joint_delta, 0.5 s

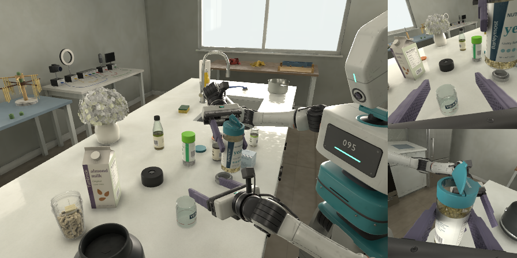R joints 70 48 -35 93 -59 81 -39, 487 -116 295, 7 90 -43, 100 -8 0, 62. L joints 68 26 -56 81 -72 48 -42, 588 -71 192, 21 -93 -31, -98 -22 0, 99. Torso joints 373. Base. Camera 818 551 686, -26 -87 -41, -96 30 -1

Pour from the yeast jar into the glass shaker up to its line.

R500500500501501500500490 L477459426481380378590507 B500500500
